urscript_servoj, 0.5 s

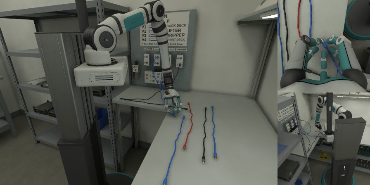R joints -39 63 102 -46 41 -21, 457 171 34, 11 -52 -85, -18 83 -53, 33, tips 0 -24 147, 24 -8 147, 14 20 146, -15 20 147, -23 -8 147. Torso joints 895. Base. Camera 224 -713 530, 1 93 -37, 100 -2 -2
servoj([-0.6828, 1.0977, 1.7806, -0.8057, 0.7159, -0.3683])
rq_move(202)
set_thumb([0.000, -0.024, 0.147])
set_index([0.024, -0.008, 0.147])
set_middle([0.014, 0.020, 0.146])
set_ring([-0.015, 0.020, 0.147])
set_little([-0.023, -0.008, 0.147])
set_torso([0.895])
set_base([0.000, 0.000, 0.0000])

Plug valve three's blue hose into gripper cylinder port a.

servoj([-0.6813, 1.1321, 1.7580, -0.8216, 0.7059, -0.3525])
rq_move(220)
set_thumb([0.000, -0.018, 0.145])
set_index([0.016, -0.005, 0.144])
set_middle([0.010, 0.014, 0.143])
set_ring([-0.010, 0.013, 0.144])
set_little([-0.015, -0.005, 0.144])
set_base([0.000, 0.000, -0.0001])
